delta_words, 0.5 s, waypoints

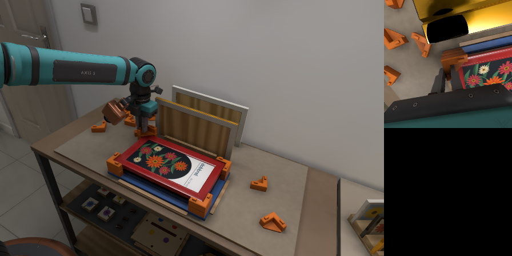R -149 547 759, -1 100 -2, 89 0 -46, 14. Camera 645, 4 57 82, 100 -8 0

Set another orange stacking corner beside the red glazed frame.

R right 1 down 1 away 1 tipaway 1 open 19
